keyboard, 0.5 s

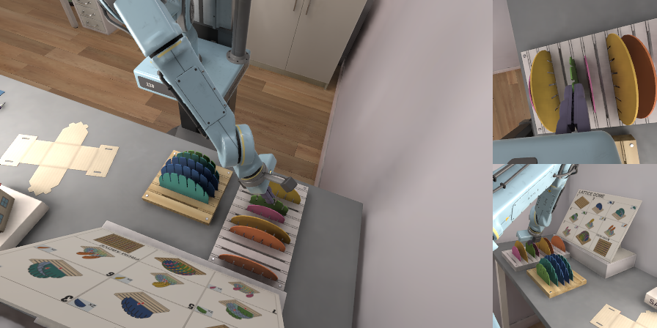R 124 579 293, 53 82 -19, -34 0 -94, 1. Camera 1447, 9 82 56, 99 -11 0

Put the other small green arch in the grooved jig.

> a14 r44 w4 j1 x1
